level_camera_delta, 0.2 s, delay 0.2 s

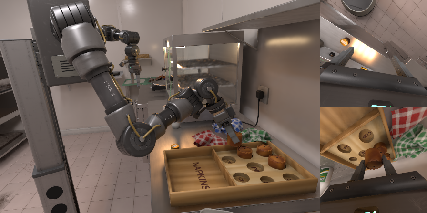R 250 337 650, 48 87 -11, 21 0 98, 48. L -179 231 1284, 0 100 0, -43 0 90, 110. Base. Camera 456, -2 30 95, 100 7 0

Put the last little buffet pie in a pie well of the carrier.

R551514444500513500499 L500500500 B500500500
